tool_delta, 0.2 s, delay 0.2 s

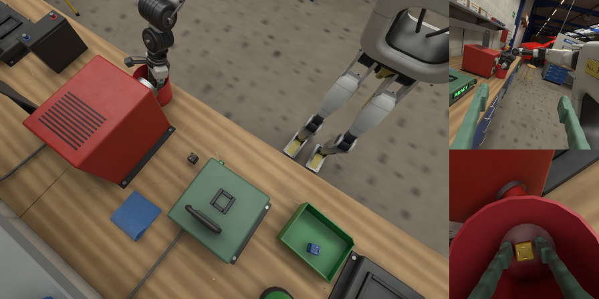R -293 789 524, -31 93 -18, -50 0 87, 42. L 571 429 202, -83 10 54, 53 -17 83, 124. Camera 1726, -1 94 33, 100 1 0

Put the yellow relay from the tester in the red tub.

R511500465500505500500 L500500500
